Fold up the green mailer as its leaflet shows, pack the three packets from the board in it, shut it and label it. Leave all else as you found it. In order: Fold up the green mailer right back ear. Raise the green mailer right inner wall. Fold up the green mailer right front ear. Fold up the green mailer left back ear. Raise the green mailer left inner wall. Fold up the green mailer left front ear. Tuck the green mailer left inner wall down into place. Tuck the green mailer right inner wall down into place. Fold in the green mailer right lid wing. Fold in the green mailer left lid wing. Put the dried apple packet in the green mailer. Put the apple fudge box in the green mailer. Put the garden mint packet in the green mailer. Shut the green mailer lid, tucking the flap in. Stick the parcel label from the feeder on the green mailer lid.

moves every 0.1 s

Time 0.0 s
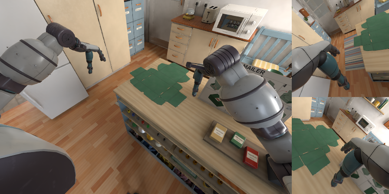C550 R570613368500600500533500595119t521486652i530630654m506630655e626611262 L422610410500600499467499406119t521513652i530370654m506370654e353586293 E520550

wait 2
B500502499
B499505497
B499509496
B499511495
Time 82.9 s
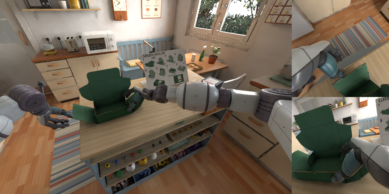C538 R471622393428568488471487595105t521496653i530621654m506621654e621571329 L393624357547576546578440519037t521471653i530414655m506413654e349579232 E481538

Rm502497501 L519482510
Rt499508500i494490501 L521481512
Rt500505500i495495500m502499500 L522484512e507496522
Rt500507501i499497500m501498500 L523487513e508496522
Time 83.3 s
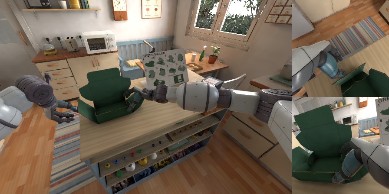C538 R471622393428568488472486595105t521495653i530621655m506621654e621571329 L402616362547576546578440520037t521471653i530414655m506413654e351578240 E481538

Rt500510502i499495501m500497500 L523489513
Rt500507502i499496501m500498500 L523491513
Rt499505501i498497501 L522494513
Rt499503500i497498500 L521497512
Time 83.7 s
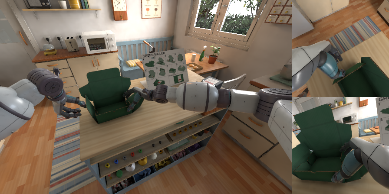C538 R471623393428568487471487595104t522496654i533622655m506620654e621571329 L411612366547576546578440520036t521470653i530414655m506413654e355578248 E481538

Rt499502500m500501500 L517500509
L509501505
Rt499502501i497498501
Rt499501501
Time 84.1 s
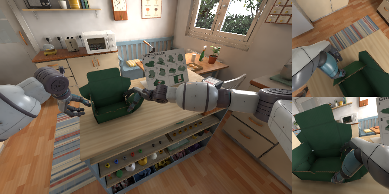C538 R471623393428569487471487595106t522495653i533623654m505620654e621571329 L415612368547576546578440520036t522470653i530414655m506413654e357579252 E481538

Ri497498500
Rt500504500i496497500
Rt500509501i496494501m500499501 L501502503
Rt500515502i496491502m501497501 L504502505t500502500
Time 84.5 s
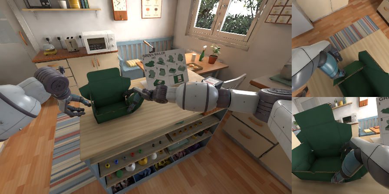C538 R471623393428569487471487595106t522495653i533623654m505620654e621571329 L415612368547576546578440520036t521470653i530414655m506413654e357579252 E481538

Rt500513502 L509502507
Rt500509501i496493501 L512503508t500502500e506499511
Rt500507501i496494501m501498500 L514504509
L515506509t500503500
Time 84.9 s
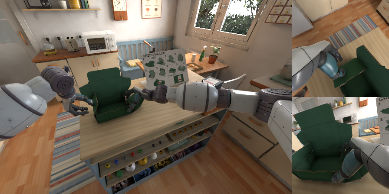C538 R471623393428569488471487595104t522496654i533622655m505620654e621571329 L420612371547576546578440519034t521468653i530414655m506413654e359579255 E481538

Rt500506501i496495501m501499500 L515509509t500504500
Rt500505500 L514511509t500505501
Ri496496500 L512513508t500505501
Rt500504500 L510513506
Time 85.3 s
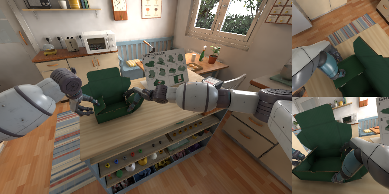C538 R471623393428569488471487595105t522496653i533623655m505620654e621571329 L424615373547576546578440519037t521471653i530414655m506413654e363581259 E481538

Rt500503501i496497501 L507511504
Ri496497501m501500500
Rt500502501 Lt500501501
Ri496497500
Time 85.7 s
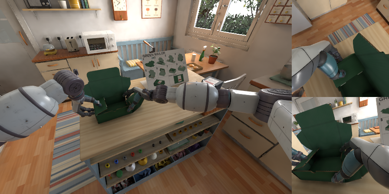C538 R471623393428569488471487595106t522496653i533623655m505620654e621571329 L426617374547576546578440519040t521473653i530414655m506413655e364583260 E481538

Rt500503500 Li500499500
Rt500505501i496495501m501499501 L502504502499500501500t500499500
Ri496496501 L503506504497499504500
Rt500503501 L503508505496497507500t500498500
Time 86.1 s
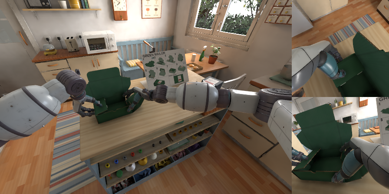C538 R471623393428569487471487595105t521496654i533623654m505620654e621571329 L426618374544578544580443521040t521473654i530413655m506413655e365582261 E481538

L503509506496497510500t501498499
Rt500507501i496494501m501498500 L504510505496496512500t501497499i500501500e512493520
Rt500510501i496492501m501497500 L505510504497496514500
Rt500511501i496491501 L506511503497495515500t501497500m500501500
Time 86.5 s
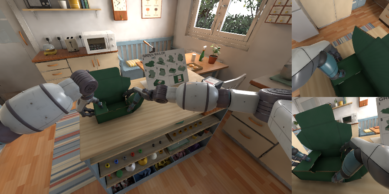C538 R471623393428569487471487595105t521496654i533623654m505620654e621571329 L427621375530585543586456527039t521472653i530413655m506413654e369580269 E481538

Rt500510501 L506512503497495516500t501497500
Rt500508501i496493501 L507513503496494518500
Rt500506501i496495501m501498500 L507513503496493519500e525494528
Rt500504501i496496501m501499501 L508512502495493518500e523478531
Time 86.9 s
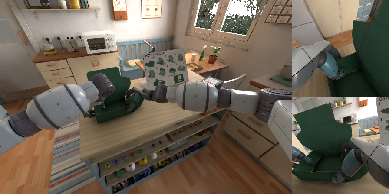C538 R471623393428569488471487595105t521496653i533623654m505620654e621571329 L428625375503592540591481537037t522470653i530413655m506412655e377578278 E481538

Rt500503501 L507512502494493517500e521459534
Ri496497501 L504509502494495512500i500502500m500502500e517460527
Ri496496501m501500500 L501506502496497506500e510479514
Rt500507501i496494501m501498500 Lt499500500m500503499
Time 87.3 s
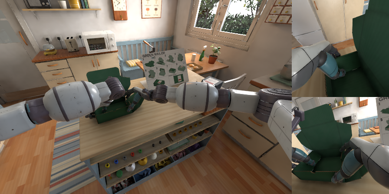C538 R470623393428569487471487595105t522496654i534623655m505620654e620571329 L428627375487593534590497543038t522470653i530412655m506412655e383565288 E481538

Rt500512501i496491501m501497500 Li500503499
Rt500514501i496490501m501496500 Lt498500500i500503499m500503499
Rt500513501 L500502501500500500500
Rt500509501i496493501m501498500 Lt499499500
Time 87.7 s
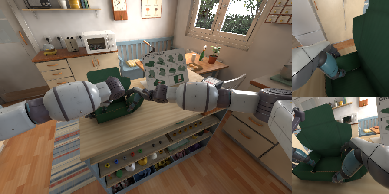C538 R471623393428569487471487595104t522497653i534622654m505619654e621571329 L428627375488593534590496543037t522470653i530413654m506413654e383565288 E481538

Rt500506501i496495501m501499500 L500503501t501485497i500510498m500505499
Rt500504501i496496501m501500501 L500503501500501499500t502472492i499518495m500509497
Rt500503501i496497501 L500504501500501498500t503465488i499523493m500512496
Lt502476491i499522493m501511496
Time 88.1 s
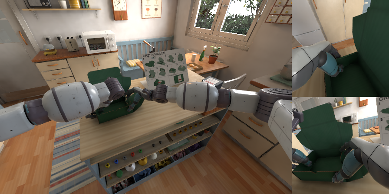C538 R471623393429569487471487595106t520496653i534625654m505620654e621571329 L428628374489593534591495542005t523447647i529422652m506421652e383566287 E481538

Rm501500500 L500503501t502485494i500521493m501511497
Rt501506501i496493501m501499500
Rt501510501i496491501m501497500 L499503500t501486495i500520494m500510498
Rt501511501i496490502 L498503500t501484494i500521493m500510497
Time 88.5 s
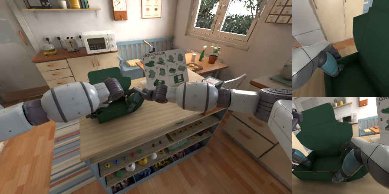C538 R471623393429569487471488595105t521497654i534624654m504620654e621571329 L428628374489593534591495542004t523449649i530425653m506424652e382566287 E481538

Rt501509501i496491502 L497503500t501483493i499522492m500511496
Rt501506501i496492502m501498501 L497503500500500500500t501481493i499522492m500511496
Rt501504500i496494501 L496502500t501480492
Rt501503500m501499500 L495502499
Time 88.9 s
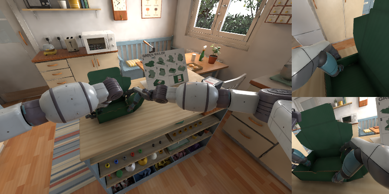C538 R471623393428569488471487595105t521497653i534624654m504619654e621571329 L427627374489593535591495542004t522451650i529427653m506427653e381566286 E481538

Rt501502500i496495501m501500500 L495502499t502477491i500521491m501510496
hold
Rt500502501i496496501
Rt500501501
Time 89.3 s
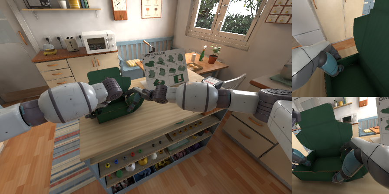C538 R470623393428569488471487595106t521496653i534625654m504619654e621571328 L426627373489593535591495542004t522451650i529428653m506427653e381566286 E481538

Rm501501500
hold
Rt500504500i496494501m501500500
Rt500508501i496492502m501498501 L496502499501500497500
Rt500508501 L495502499503500494500
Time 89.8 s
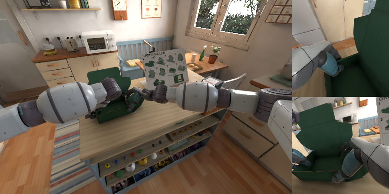C538 R470623393428569487471487595104t522497654i534624655m504619654e620571328 L426627373492593536591492541004t522452650i529428653m506427653e380566285 E481538

Rt500506501i496493501 L495502499504500492500
Rt500505501m501499500 L494501499504500491500e485501486
Ri496494501 L494501499504500491500
Rt500504500i496495501m501500500 L494501499504499491500
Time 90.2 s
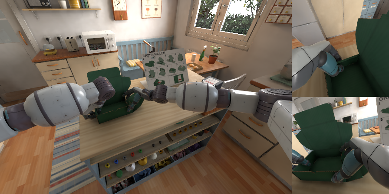C538 R470623393428569488471487595104t522496654i534624654m504619654e621571329 L426627373501591541589481541004t522453651i529429653m506427653e375567280 E481538

Rt499503500 L496501499503499493500
Lt502473489i500518492
Rt499502500i496496500m501501500
hold
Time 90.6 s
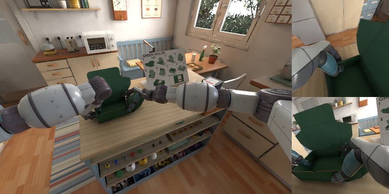C538 R470623393428569488471487595105t522496653i534624654m504619654e621571329 L425627373506590543588475541005t521454651i528429653m506427653e373568277 E481538

Rt500501500
Ri496497501
hold
L499502500499500502500
L499502500497500505500
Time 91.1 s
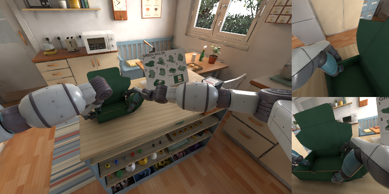C538 R470623393429569487471487595105t522496653i534624654m504619654e621571329 L425627373504590542588477540005t521453651i528429653m506427653e373568278 E481538

L500504501496500508500
L500505501495500509500
L500506501495500509500
L500507501495499509500
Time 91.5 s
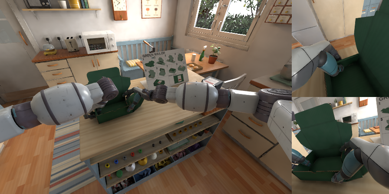C538 R470623393428569487471487595106t522496653i534624654m504619654e620571329 L425627373495593538590488541004t522453651i528429653m506428653e377567283 E481538

L500508501496499507500
L499510501e505499505
L498510500
hold
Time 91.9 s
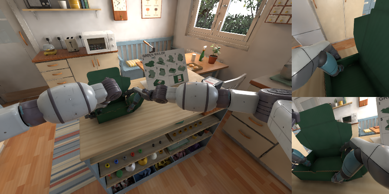C538 R470623393428569487471487595106t522496653i534625654m504620654e620571329 L426627373489593535591495542003t522452651i528429653m506428652e380566286 E481538

L498510500499500500500t503473488i501518493m500507497
hold
hold
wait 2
R502502503
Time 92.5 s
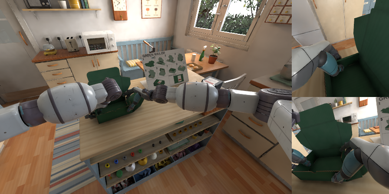C538 R470623393428569487471487595106t522496653i534625654m504620654e620571329 L426627373489593535591495542003t523452651i529428653m506428653e380566286 E481538

R504495503m501497500
R504477498i496492500m502494500e507479501
R502462493499498499500i497490500m502490500
R496467493503491494500i499490500m501489501
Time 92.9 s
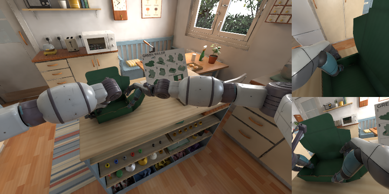C538 R472613391430570486469488594096t522497653i530615654m506612654e623564329 L426627373489593535591495542003t523451651i529428653m506428653e380565285 E481538

R491485496508483489500i500490500m500489500
R486495500510479486500i500489500m500489500
R484499501511477485500i500489500m500495500
R482500500512476484500i500495500m500495500
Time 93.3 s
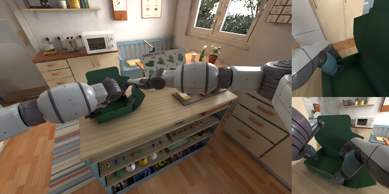C538 R468611390449584480441484579084t522497653i530601655m506601654e616548335 L426627373489593535591495542003t523451651i529428653m506428653e380565285 E481538

R481502499512475484500i500495500
R481502498512475484500t500512501i500495500m500497500
R481502499512475484500t499501500i500499500m500500501
R482504499512476485500t499502500i500499500m500500501e466493514
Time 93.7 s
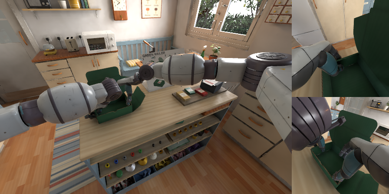C538 R462612389476596483415488551076t521502654i530598655m506599655e603544342 L426627373489593535591495542003t523451651i529428653m506428653e380565285 E481538

R483508498511477485500t500502499i500501500
R486518500508484489500t500507499m500499499
R490532502504493495500t500510500
R495541504t500510500e490517503
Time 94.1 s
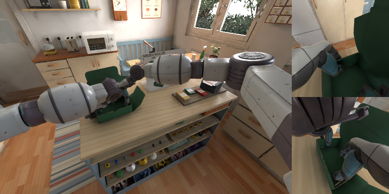C538 R458619389491599489406495533069t521508653i530598655m506598654e592545346 L426628373489593535591495542003t523451651i529428653m506428653e380566286 E481538

R497542504t500507500e492517502 L498510501
R497534503t500505500
R498524501t500508500i500495500m500498500
R499515502t501520498i500487498m500494499
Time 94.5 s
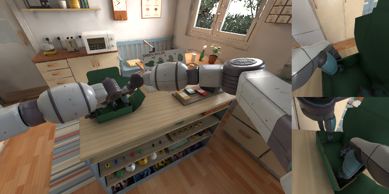C538 R457631389490599489406495534060t522516653i530595654m506597654e589551347 L426627373489593535591495542003t523451651i529428653m506428653e380565286 E481538

R500518501t500502500i500501500m500501500
R499519502t499502500
R498519502m500504501
hold
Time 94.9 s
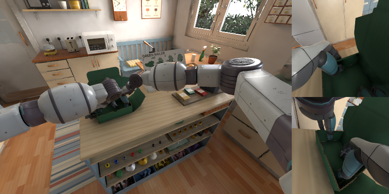C538 R457632390492599489406497534062t523516653i530598655m506598654e587551348 L425628374489593535591495542003t523452651i529428653m506428653e380566286 E481538

Rt498503501
Rt498504501
L498507501499499499500
Rt497504501 L499504501499498499500
Rt497505500 L499503501
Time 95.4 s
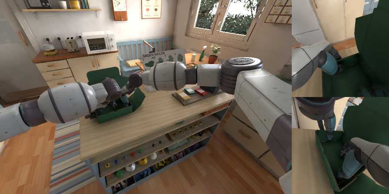C538 R457632390493599489406497534062t522515653i530598655m506597654e587550348 L426627374489593535590495543003t523452651i529428653m506427653e380566286 E481538

Rm499502501 L498503500499499500500
Rt497507500 L496503499t502480492i500514494m500505497
L495503499t501487495i500509496m500503498
Rt496507500m499502501 L494503499t500494498i500504498m500501499
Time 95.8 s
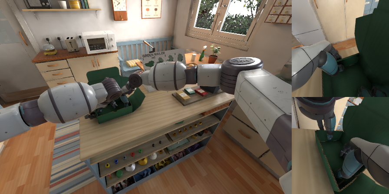C538 R457632390493599489406497534062t522515653i530598655m506598654e587550348 L426627373488593535590495543004t523452651i530428653m506428653e380566286 E481538

Rt496507500m500502501 L493503499t500499499i500499500m500499500
Rt496508500 L492504499t500499500
L492504499i500498501m500498501
L494503500500502504500t499496499i500498501
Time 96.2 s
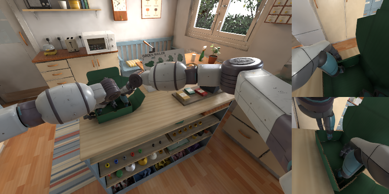C538 R457632390493599489406497534062t523516654i530598655m506598655e587550348 L424627372489593535590495543011t524458652i530428653m506427652e379566285 E481538

Rt495508499 L495502502500507509500t499495498i500498500m500498500
L497501503500510513500t499497497i500495500m500495500
Rt495509499m500502500 L497499503501511514500t498496498i500498500m500498500e502487505
L498498503501511514500t498499499i500495501m500496501
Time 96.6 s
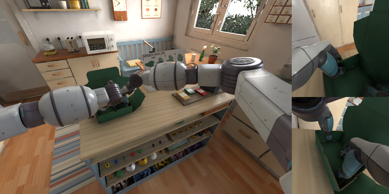C538 R457632390493599489406497534062t522516653i530598655m506598655e587550348 L423626372479590538594508532019t523462652i530423653m506423653e380563286 E481538

L498498503501511514500t498500500m500497501
Rt494510499 L498498503501511514500t498501500i500496501m500496501e502485504
L498498503501511514500
L499497504501511513500t499500500i500498500
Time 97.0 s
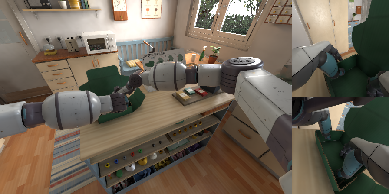C538 R457632390493599489406497534062t522516653i530598655m506599654e587550348 L423625373468584543595527517027t521467653i530419655m506419654e381557289 E481538

Rt494511499 L499499503501511513500m500499501
L498498504500511513500t499500499i500497500m500497500
Rm500501501 L497498505497511512500t500498499i500499500m500499500e501482503
Rt494511499 L497497506495511511500t500500499i500496500m500496500
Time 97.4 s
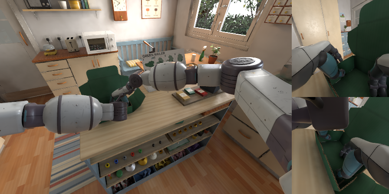C538 R457632390493599489406497535062t522516653i530598655m506599654e587550348 L423623374461579548590543502033t520471653i530417654m506417654e382553290 E481538

L497496506494511510500t500498500i500498500m500498500
Rt493512499m500500501 L497497506494511510500t500501500i500495500m500495500
L497496506494511510500t500498500i500498500m500498500
L497497506494511510500t500500499i500496500m500496500e500481501
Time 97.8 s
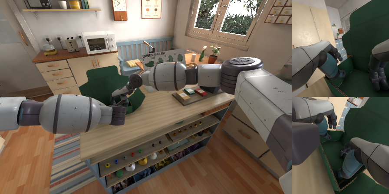C538 R457632390493599489406497535062t522516653i530598655m506599655e587550348 L423621375458577548582555485042t521475654i530413654m506413654e382546291 E481538

L497498508493511509500t500497499i500499500m500499500e499479500
Rt493513499 L498499508493512508500t499499499i500496500m500496500e499480499
L499499508493512508500t499496499i500499500m500499500e498480498
L498500507492513507500e496480496
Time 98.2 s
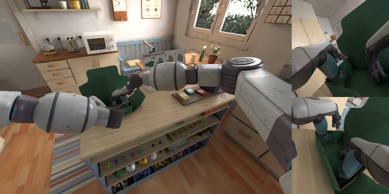C538 R457632390492599489406497535061t522517653i530598655m506599655e587550348 L423619377456576549573562469047t522477653i530410655m506410654e382538291 E481538

Rt493513498 L497502506491515506500t499497500e490480491
Rt493514498 L497502505491516505500t499495500i500502500m500502500e487479488
L497503504491516504500t499493500i500503500e484485485
Rm500499500 L496503504492514503500t499483497i500509498m500505498e481494483
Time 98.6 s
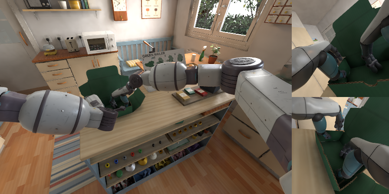C538 R457632390492599489406496535060t521518653i530598655m506599655e587550348 L423619378460578548557562446044t523476653i530412654m506411654e379531288 E481538

Rt494512499 L494504504493511502500t500473493i500516496m500508497e481500483
L494504503494507500500t500473493i500516496m500509498e486500487
Rt496508499 L495505503495504498500t497483496i500512498m500505500
Rt497505500 L495508504493501496500t495497500i500507499m500500501
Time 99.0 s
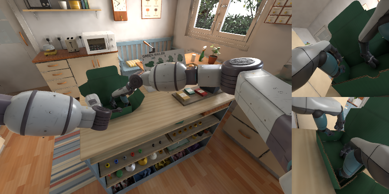C538 R457632390492599489406496534055t519523653i530598655m506599655e587550348 L423619379464581547550559437017t528456650i530418653m506420652e374531283 E481538

Rt498504500m500498500 L495510504490500494500t494504501i500503499m500496501
Rt498503500 L494513506486498493500t494509502i500501500m500495501
Rt499501500 L494516506484497492500t494511502i500499501m500496501e500494499
Rt499500501m501498500 L495518505486497493500t495505502i500503501m500502501e500497500
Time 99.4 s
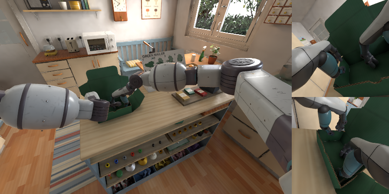C537 R457632391492599490406496534054t518524652i530598655m506599654e587551348 L423619380469588537555548431023t527460651i529417653m506416653e373528283 E481538

Rt500498501 Lt496500500
Rt501497501 Lt497497500i501506500
Rt502495501 Lt498496499m500502499
Rt502494501 L493521504495500498500t498495499i501508499
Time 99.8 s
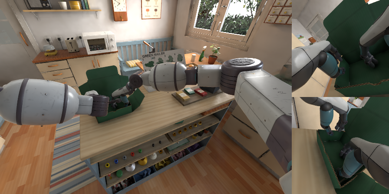C537 R457632391492599490406496534053t518524652i530598655m506597654e587551349 L423618380471591531558542430026t525463652i529416654m506419654e373527283 E481538

Rt503493501m499501500
Rt503492501 Lt497496499
Rt504491502 L494520505499497499500t497497499i500506500m500499500
Rt504490502 L495518505504493501500t497501500i500503501m500498501
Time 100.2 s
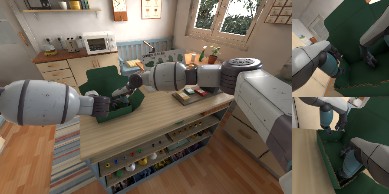C537 R456632391492599490406496533055t519523653i530598655m506597654e587551348 L423618380470589533559545433024t524463652i529417654m506419653e373528283 E481538

Rt504489502m500501500 L496516505508490503500t497508501i500497501m500494501
Rt504489501 L496513506510489503500t498506501i500499501m500497501e516516516
Rt504488501 L497509505511490504500t498509501i500494501m500495501e517514516
Rt504488501 L498505504512492505500t499502500i500498500m500499500e517513515
